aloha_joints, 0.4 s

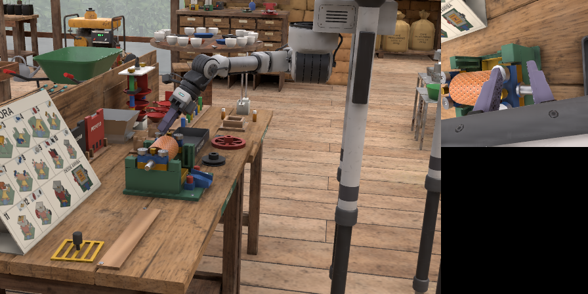R joints 85 83 -95 137 -105 53 53, 658 4 933, 47 43 -77, 12 -89 -43, 34. Torso joints 667. Base. Camera 190 1586 1399, 17 -94 -30, -98 -19 2
[1.491, 1.447, -1.659, 2.388, -1.838, 0.921, 0.932, 0.31, 0.667, 0.000, 0.000, 0.000]

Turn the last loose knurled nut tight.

[1.415, 1.444, -1.664, 2.376, -1.888, 0.949, 1.009, 0.30, 0.666, 0.000, 0.000, 0.000]
